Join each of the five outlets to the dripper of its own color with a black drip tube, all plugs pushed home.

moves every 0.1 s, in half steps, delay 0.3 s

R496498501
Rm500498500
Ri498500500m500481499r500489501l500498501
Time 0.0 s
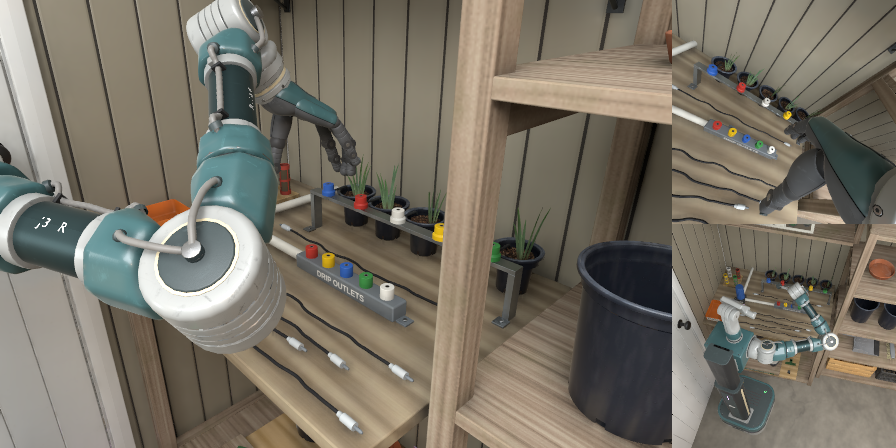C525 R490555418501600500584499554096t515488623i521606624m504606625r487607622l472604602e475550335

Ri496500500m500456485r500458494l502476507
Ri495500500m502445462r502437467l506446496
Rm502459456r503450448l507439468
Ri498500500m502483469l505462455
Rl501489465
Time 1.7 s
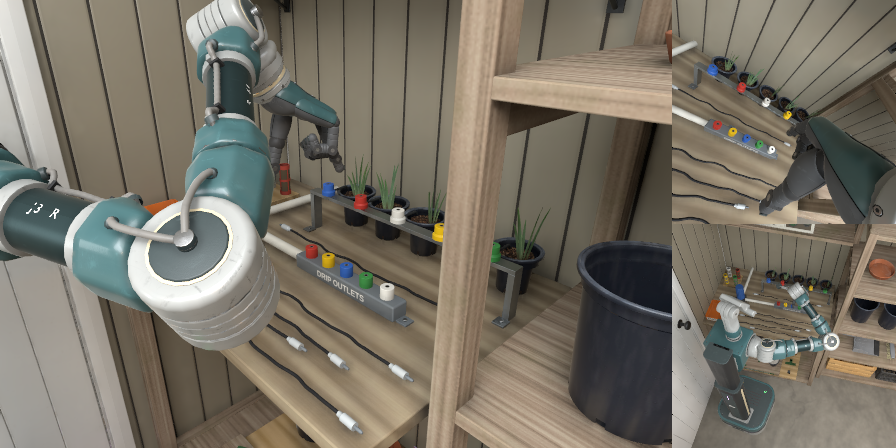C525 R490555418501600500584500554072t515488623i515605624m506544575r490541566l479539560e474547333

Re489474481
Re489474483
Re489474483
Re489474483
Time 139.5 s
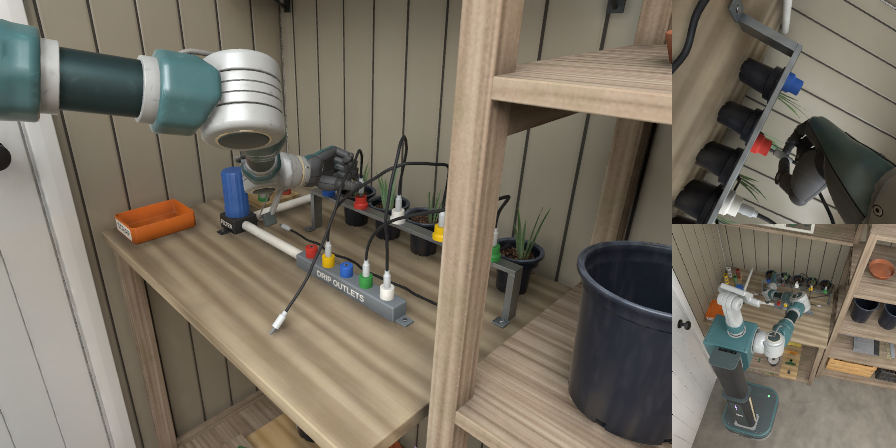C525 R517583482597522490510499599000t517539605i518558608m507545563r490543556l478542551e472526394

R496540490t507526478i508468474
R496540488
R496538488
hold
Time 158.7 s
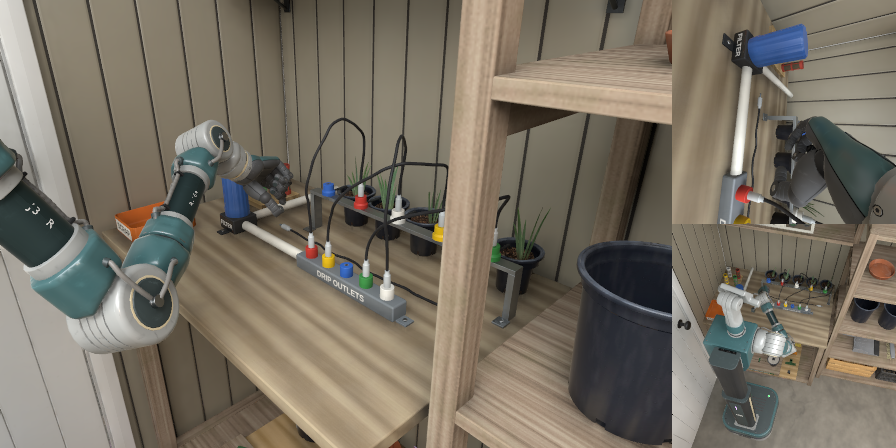C525 R476591474563578498504499600015t517526607i517568608m506543574r490540566l478539559e436582373

R496484551510536537500e524452561
R496484551514536536500e513458557
R496488551516536536500e509462547
R496492549517538534500e512464539
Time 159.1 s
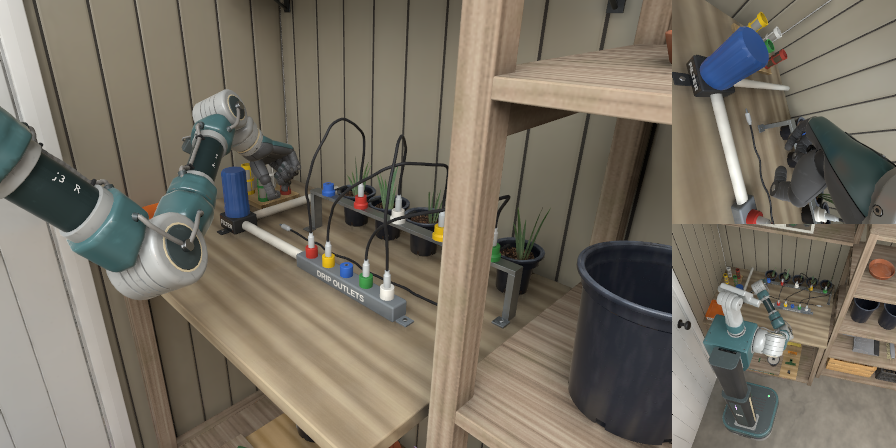C525 R475588484538592489530500595015t517526607i517568608m506543574r490540566l478539559e442573388

R495496547519538531500e515464530
R495504545523536531500e513472520
R497514543525536530500e510480513
R497542535526536526500e506494501
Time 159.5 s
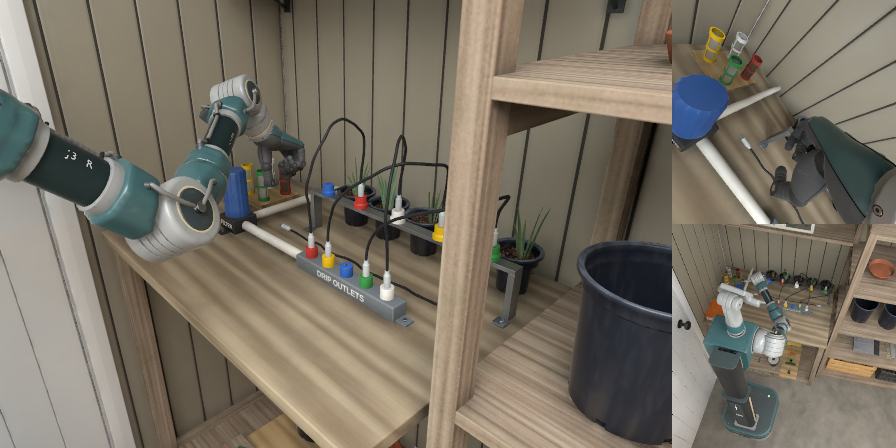C525 R473587495511599493554500584015t517526607i517568608m506543574r490540566l478539559e445564398

R496570527526534522500e503506491
R496602515521526517500e495518483
R499614504516518512500
R500596498509510507500
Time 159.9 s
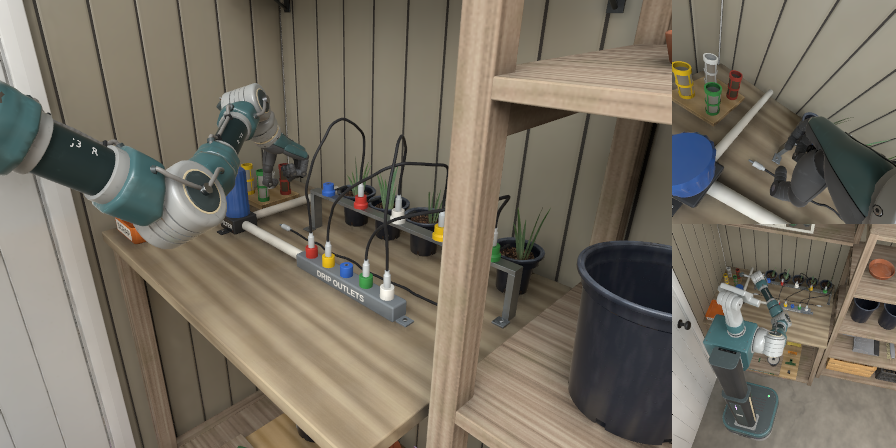C525 R472593504491599511574499568015t517526607i517568608m506543574r490540566l478539559e447560401

R496564499e490508500
R498530500e505494503
R500512498e511490502
R498502498e507494503
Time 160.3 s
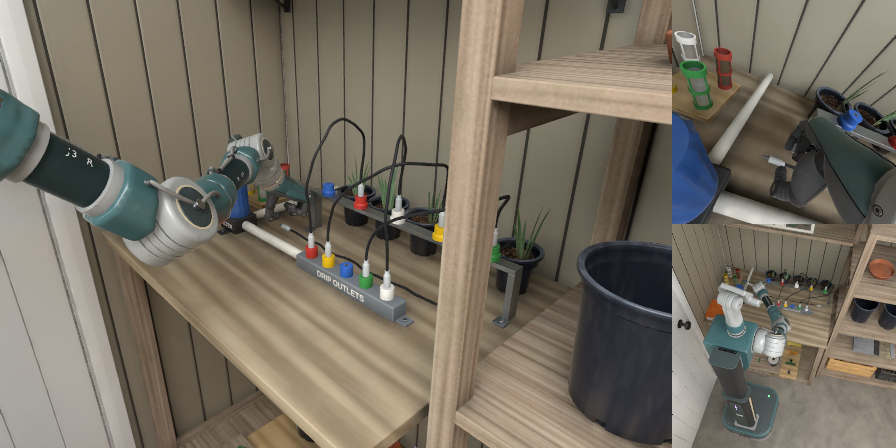C525 R472613505485596522581500559015t517526607i517568608m506543574r490540566l478539559e444565398

hold
hold
R498500500
R500504502500502500500
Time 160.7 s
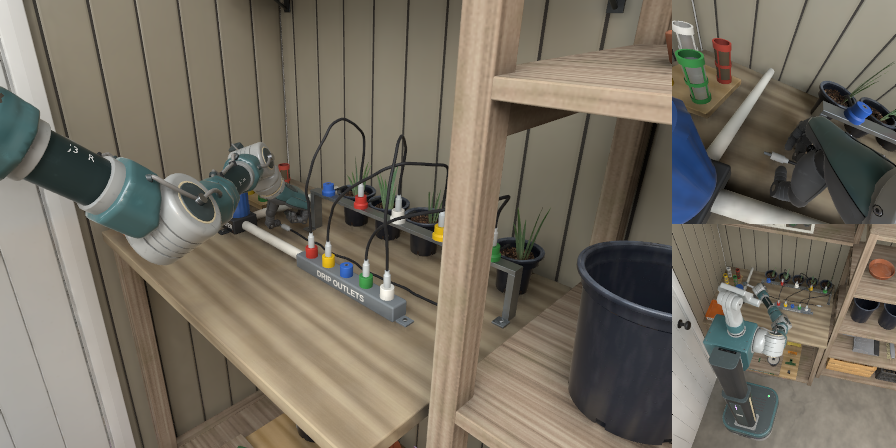C525 R472616505485596522581499559015t517526607i517568608m506543574r490540566l478539559e445564398

R503508504500504500500
R503508504498506498500
R500508502e504490510
R498510500500504500500e509488507
R500510500e509490505
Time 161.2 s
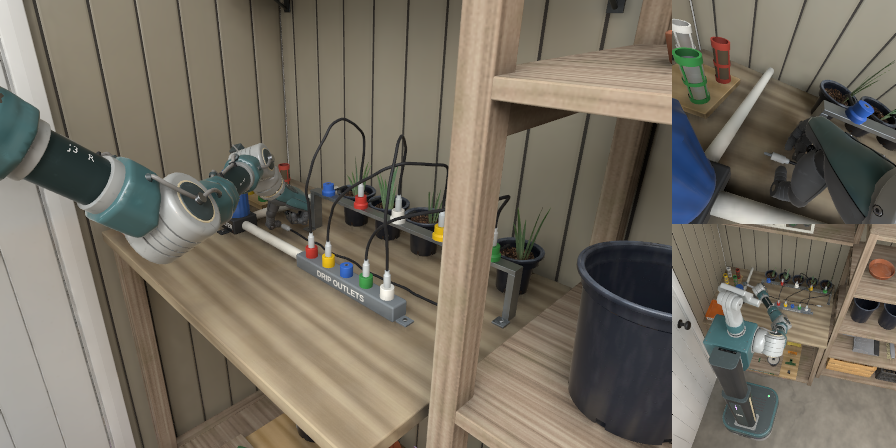C525 R473617506485596522582499558015t517526607i517568608m506543574r490540566l478539559e444564399

R500510500500502500500e505490507
R500510500e503490508
R498510500e503492506
R496510499e501494506
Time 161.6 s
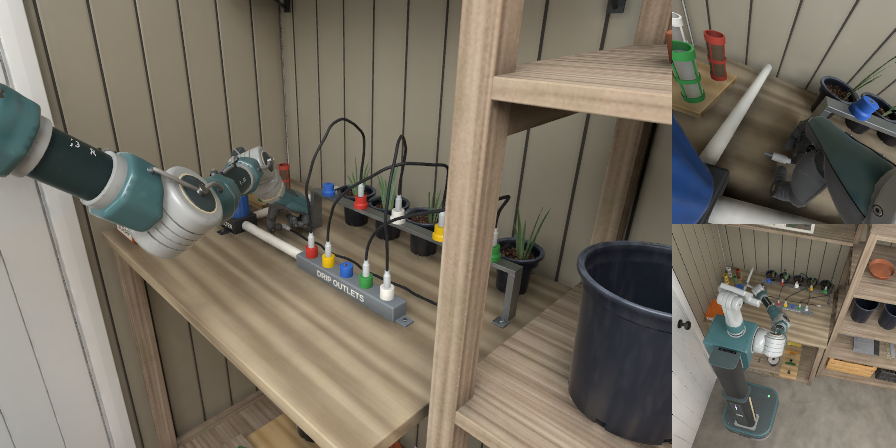C525 R473619506486597522583500555015t517526607i517568608m506543574r490540566l478539559e445562400

R498510498e499496504
R498498498e498500502
hold
hold
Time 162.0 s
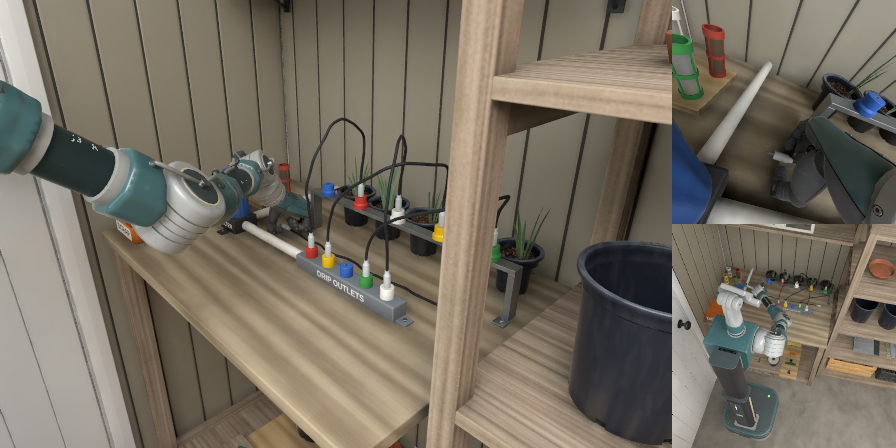C525 R473621506486597522583499555014t517526606i517568608m506543574r490540566l478539559e446561401

hold
hold
hold
Rt500504500i500495500
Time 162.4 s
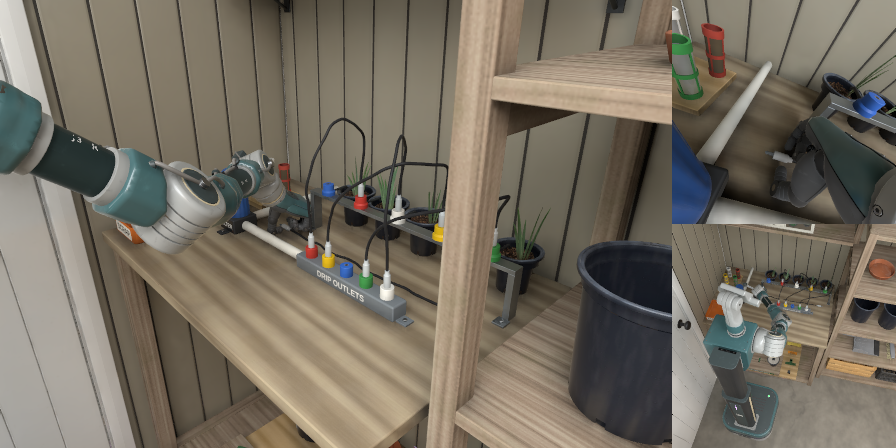C525 R473621506486597521583500555014t517526607i517568608m506543574r490540566l478539559e446561400

Rt500505500i501495500
Ri501495500
R498498498i501495500
Ri500495500
Rt500502500i500495500
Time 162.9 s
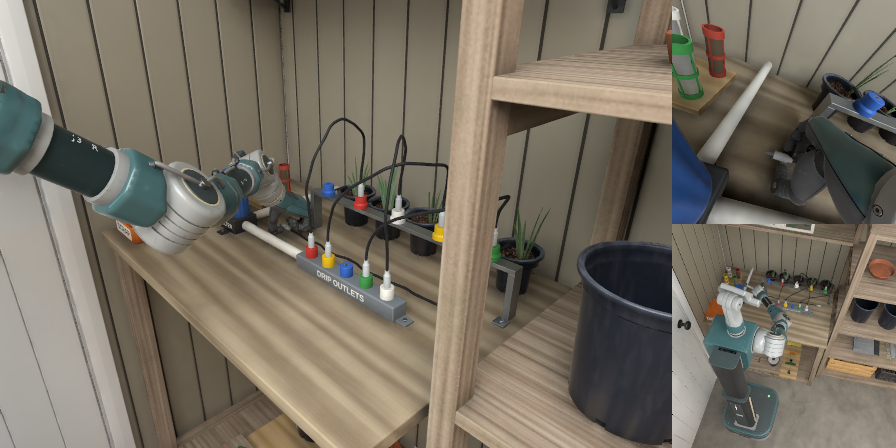C525 R473621506486597522583500555009t517530607i518564608m506543574r490540566l478539559e446561400

R498498500t500503500i500495500
Rt500503500i501495500
Ri500499500
Rt501503497i501496497m500500499r500500499
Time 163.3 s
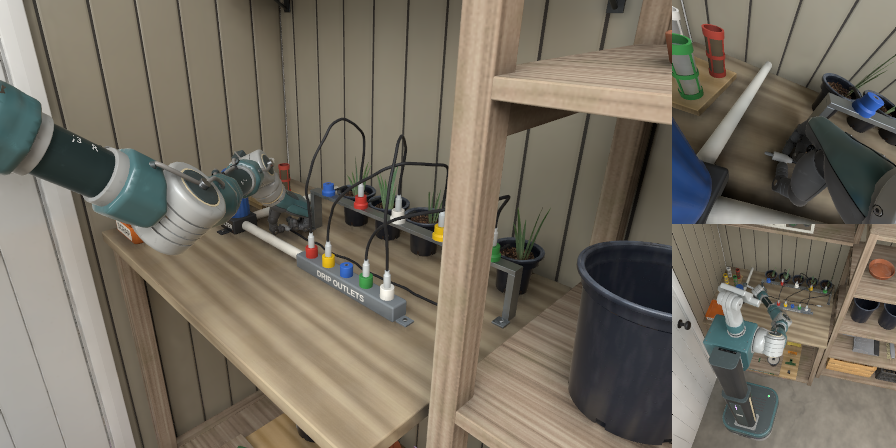C525 R473621506486597522583500555004t517532607i518559608m506543574r490540566l478539559e446561400

Rt501508495i502491494m500500497r500500497l501500498
Rt502513492i503487491
Rt501512494i502488493m500500497r500500497l501501497
Rt501513493i502487493m500500497r500500497
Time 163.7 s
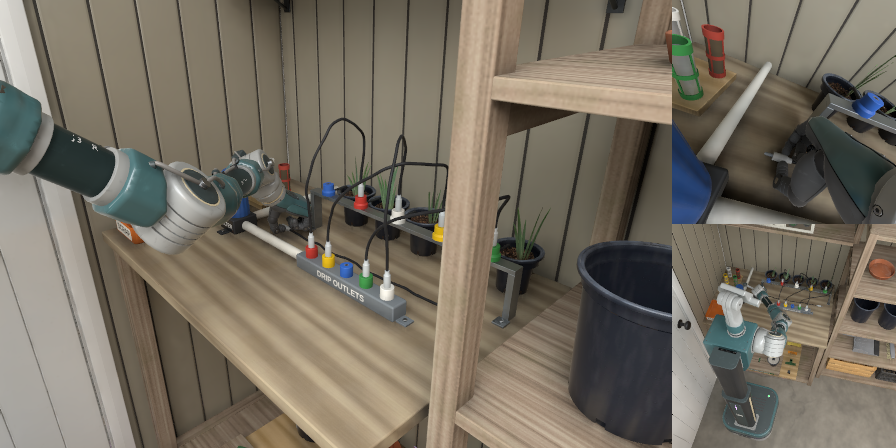C525 R473620506486597522583500555001t518534606i519557608m506543574r490540565l478539559e446561400

Rm500500497l500500498
Rm500500497r500500497l500500498
Rm500500497l500500498
hold
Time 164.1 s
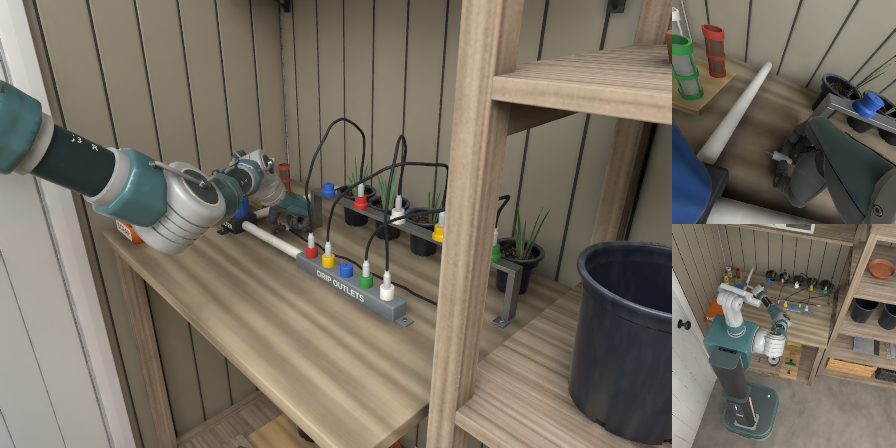C525 R473620506486597522583500555000t518535606i520555608m506543570r490540562l479540556e446561400

Rm500500497r500501497l500501498
hold
Rt502519488i502482487m500501498l500501498
R498496498t504528479i504475478r500502499
R498490498t505530477i506473476m500501499
